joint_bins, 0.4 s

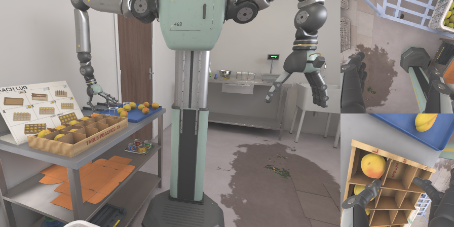R joints 4 104 -99 105 -1 14 -18, 14 -547 120, -8 26 -96, -25 93 27, 67, tips 0 -43 145, 23 102 129, 0 41 146, -23 102 129. L joints -44 131 17 120 -47 9 -125, 431 365 304, 0 0 -100, 0 -100 0, 126, tips 0 76 145, 23 -74 147, 0 -74 147, -23 -74 147. Torso joints 935. Base. Camera 1098 89 421, -95 -17 -27, -18 98 2

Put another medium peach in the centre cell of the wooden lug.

110 109 71 113 208 126 146 136 128 128 128 128 128 128 128 128 128 128 128 128 128 128 128 128 128 128 128 255 128 128 128 128 128 128 128 128 128 128 128 128 128 128 128 128
